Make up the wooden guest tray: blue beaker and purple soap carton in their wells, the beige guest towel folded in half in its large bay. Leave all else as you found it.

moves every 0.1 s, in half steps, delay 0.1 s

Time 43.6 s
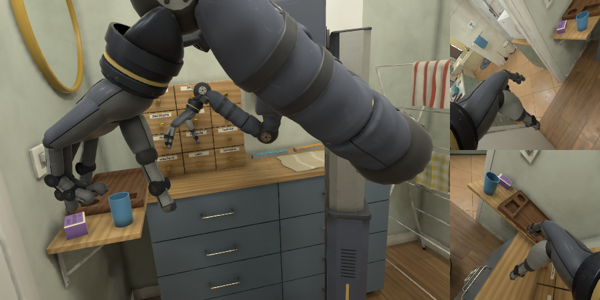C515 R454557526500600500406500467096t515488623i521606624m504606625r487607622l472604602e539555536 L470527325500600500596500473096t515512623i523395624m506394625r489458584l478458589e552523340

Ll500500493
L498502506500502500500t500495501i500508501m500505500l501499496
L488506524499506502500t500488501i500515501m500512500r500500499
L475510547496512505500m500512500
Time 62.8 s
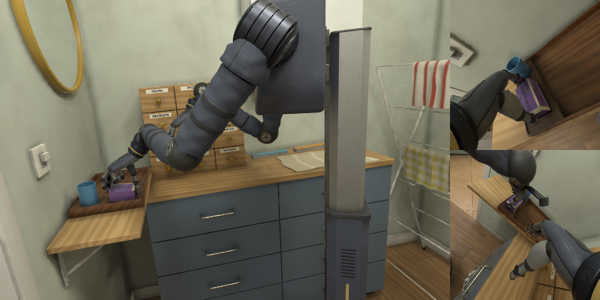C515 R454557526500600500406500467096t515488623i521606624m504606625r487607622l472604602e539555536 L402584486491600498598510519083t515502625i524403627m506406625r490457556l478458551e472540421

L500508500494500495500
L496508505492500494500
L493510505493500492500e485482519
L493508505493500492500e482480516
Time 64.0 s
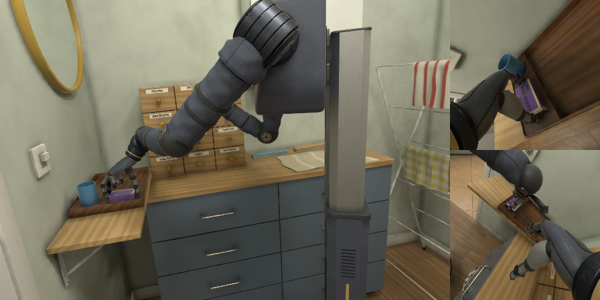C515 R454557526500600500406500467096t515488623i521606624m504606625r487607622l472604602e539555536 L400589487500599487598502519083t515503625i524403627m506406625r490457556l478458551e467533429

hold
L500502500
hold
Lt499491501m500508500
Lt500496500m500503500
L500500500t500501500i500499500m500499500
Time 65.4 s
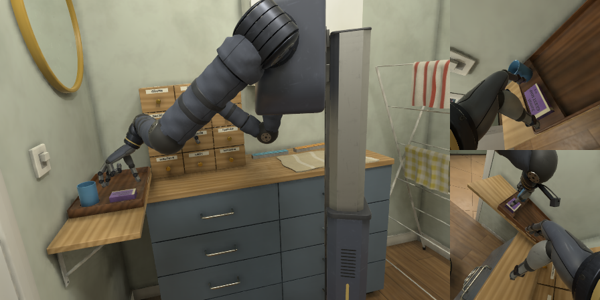C515 R454557526500600500406500467096t515488623i521606624m504606625r487607622l472604602e539555536 L401576488500599488598502517096t515511623i524400626m506395625r490459562l478460555e462529426

L549444458504516498500r500500502l500500502e493514423
L562460445507520498500r500500502e501520406
L568470437508520496500e512522402
L570472435508520496500l500500501e518518404
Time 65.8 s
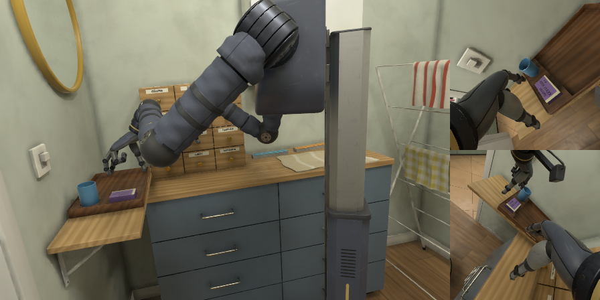C515 R454557526500600500406500467096t515488623i521606624m504606625r487607622l472604602e539556536 L413565478499600493600501505096t515511623i524397625m506394625r490459565l478460558e461532409

L569474440507520498500r500501501e519514410
L565476444507518498500e519508418
L552482454505516497500l501501501
L536488468504512498500
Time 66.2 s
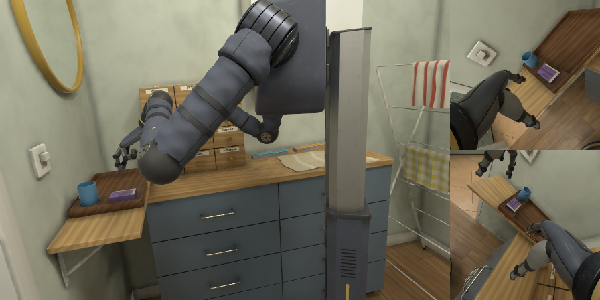C515 R454557526500600500406500467096t515488623i521606624m504606625r487607622l472604602e539556536 L427559466499600499600501491096t515511623i524397625m506394625r490460566l478460559e466535390

L519494482
hold
L500500500
hold
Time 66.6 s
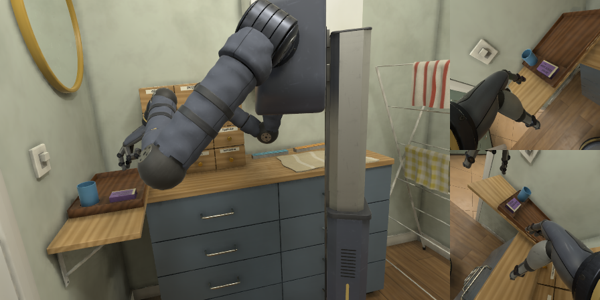C515 R454557526500600500406500467096t515488623i521606624m504606625r487607622l472604602e539555536 L431558462500600500599500487096t515511623i524397625m506394625r490460566l479461560e468536383

hold
hold
Lt500501500i499498499r500501509l500501503
Li498498499m499499500r498493535l501502520
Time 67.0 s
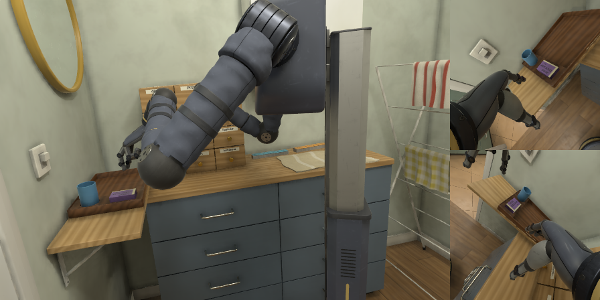C515 R454557526500600500406500467096t515488623i521606624m504606625r487607622l472604602e539555536 L431558462500600500599500487096t515511623i524397625m506394625r490460566l479461560e468536383

Lm498499500r496463553l498483543
Lr495438545l493447543
Li499496499r498442521l491435522
Lr502471503l495452500
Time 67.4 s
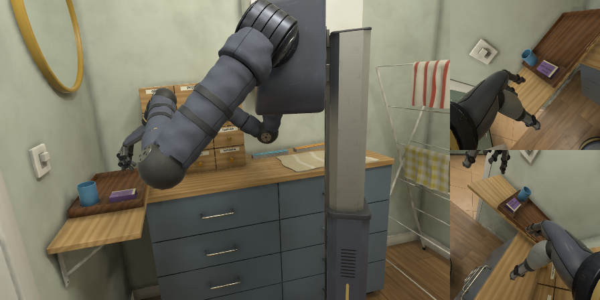C515 R454557526500600500406500467096t515488623i521606624m504606625r487607622l472604602e539555536 L431558462500600500599500487096t515512623i522398626m504394625r485416623l475430609e468536383

Lr502486498l500482494
Ll501493496
Lr500495499 B500500506
B500500518
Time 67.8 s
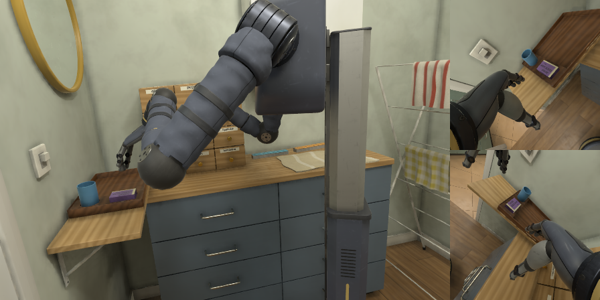C515 R454557526500600500406500467096t515488623i521606624m504606625r487607622l472604602e539555536 L431558462500600500599500487096t515512623i521394624m504394625r488394622l472397603e468536383

Ll499500500 B500500532
R498500496 L499500494 B500500545
B500500557
B500500565
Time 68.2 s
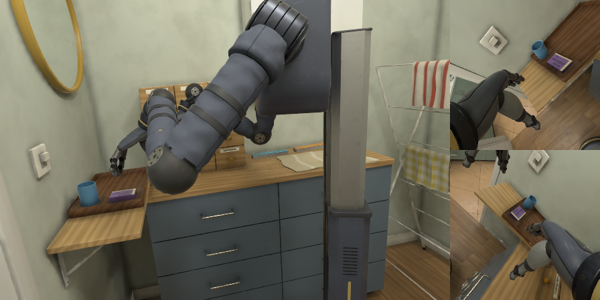C515 R446558514500600500410500457096t515488623i521606624m504606625r487607622l472604602e532555535 L431558448500600500600500498096t515512623i521394624m504394625r487393622l472396602e474535376

R500498497 Ll501500500 B500500570
B500500572
B500500571
B500500567
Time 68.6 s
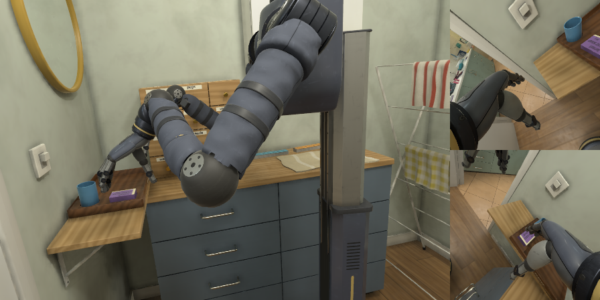C515 R434557486500600500423500436096t515488623i521606624m504606625r487607622l472604602e511555525 L435558418500600500598500522096t515512623i521394624m504394625r487393622l472396602e497535357

B500500560
R502500501 B500500551
B500500539
B500500525
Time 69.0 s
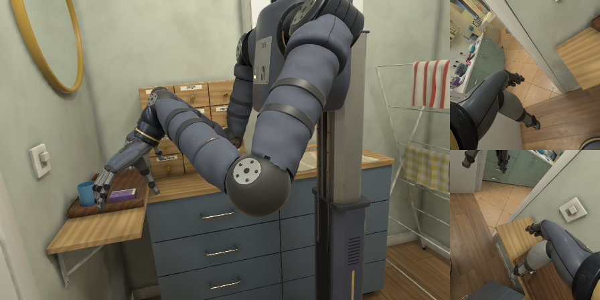C515 R431557467500600500433500426096t515488623i521606624m504606625r487607622l472604602e502555519 L442558401500600500593500536096t515512623i521394624m504394625r487393622l472396602e511535350

R499500504 B499500510
R501500506 L499500504 B495500501
B488500499
B479500499
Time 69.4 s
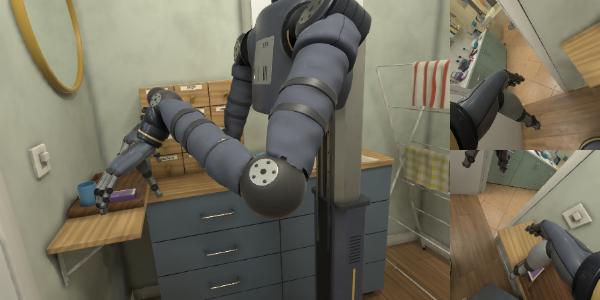C515 R432558465500600500435501424096t515488623i521606624m504606625r487607622l472604602e501555517 L445558398500600500592500539096t515512623i521394624m504394625r487393622l472396602e518536349

B469500500
B461500500
B453500500
B447500500
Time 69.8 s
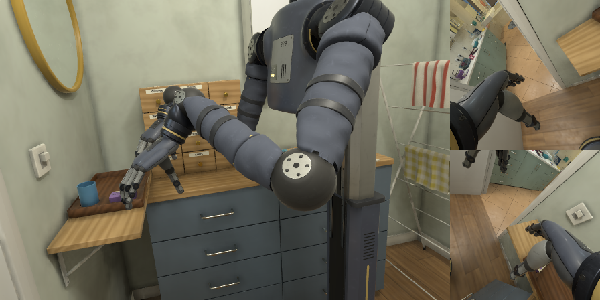C515 R446558468500600500435500424096t515488623i521606624m504606625r487607622l472604602e512555520 L459558402500600500592500539096t515512623i521394624m504394625r487393622l472396602e528536352

L502498501 B441500500
B437500500
B434500500
B432500500
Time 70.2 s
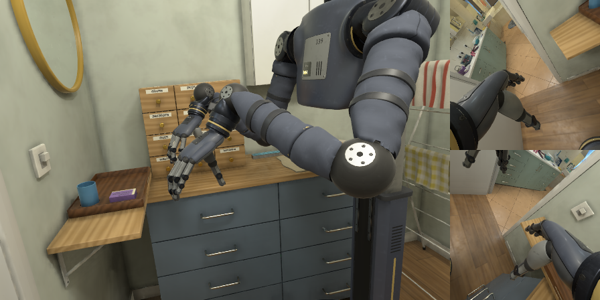C515 R472558475500600500435500424096t515488623i521606624m504606625r487607622l472604602e537555526 L484558409500600500592500539096t515512623i521394624m504394625r487393622l472396602e553536358

B432500499
B433500499
B435500499
B438500500
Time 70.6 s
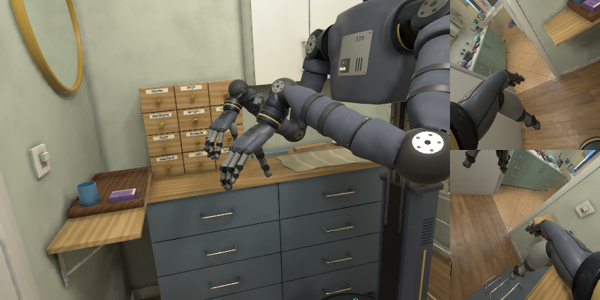C515 R501557483500600500435500424096t515488623i521606624m504606625r487607622l472604602e566555534 L513558416500600500592500539096t515512623i521394624m504394625r487393622l472396602e581536365

B443500500
B450500500
B457500499
B464500499
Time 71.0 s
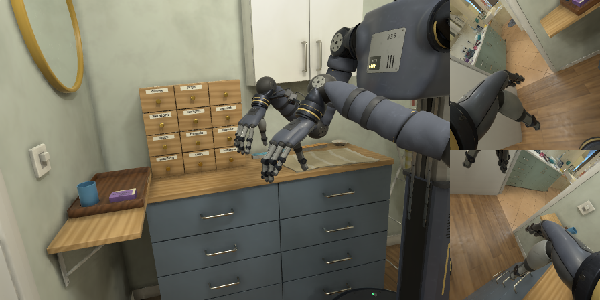C515 R525557489500600500435500424096t515488623i521606624m504606625r487607622l472604602e591555540 L537557422500600500592500538096t515512623i521394624m504394625r487393622l472396602e606536372

B473500500
R496502499 B482500500
B491500500
B498500497
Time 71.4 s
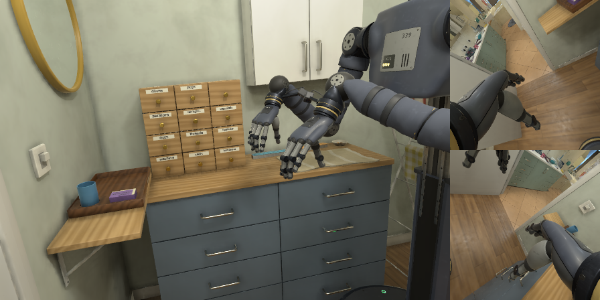C515 R535557492500600500435500424096t515488623i521606624m504606625r487607622l472604602e603555543 L548557425500600500592500538096t515512623i521394624m504394625r487393622l472396602e618536375

B501500491
B501500482
B500500474
L503498505500502500500 B500500466
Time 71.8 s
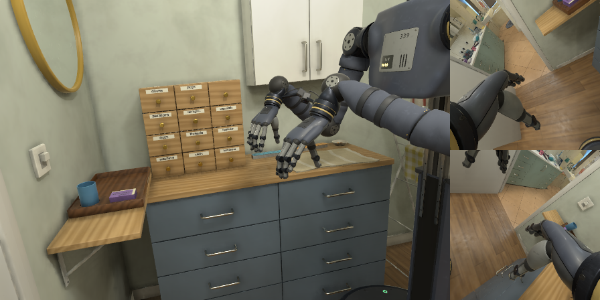C515 R535558496500600500432501426096t515488623i521606624m504606625r487607622l472604602e605555545 L545558429500600500594500535096t515512623i521394624m504394625r487393622l472396602e616536376

R502498504 L502498504 B500500459
R500500503 B500500452
B500500446
B500500440
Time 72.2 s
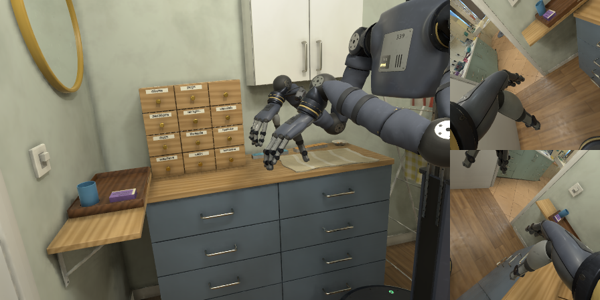C515 R539557513500600500423500436096t515488623i521606624m504606625r487607622l472604602e613555551 L539558445500600500598500522096t515512623i521394624m504394625r487393622l472396602e604535382

B500500435
L503498503 B500500431
B500500427
R502500501500502500500 B500500423
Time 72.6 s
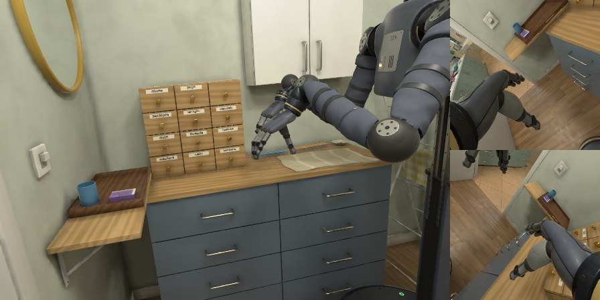C515 R548557537500600500412500453096t515488623i521606624m504606625r487607622l472604602e628555559 L535558470500600500600500501096t515512623i521394624m504394625r487393622l472396602e586535395

B500500420
B500500419
L502500501 B500500419
B500500419
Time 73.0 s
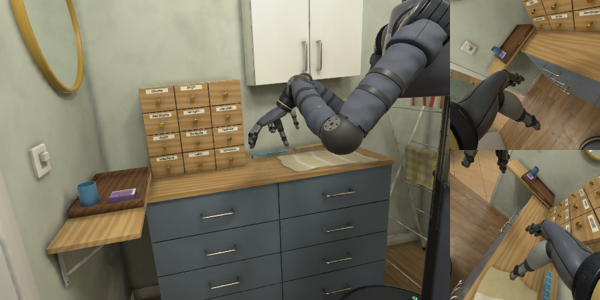C515 R565557562500600500403500477096t515488623i521606624m504606625r487607622l472604602e649556564 L536558501500600500597500477096t515512623i521394624m504394625r487393622l472396602e567536416

B500500419
B500500421
B500500424
B500500427
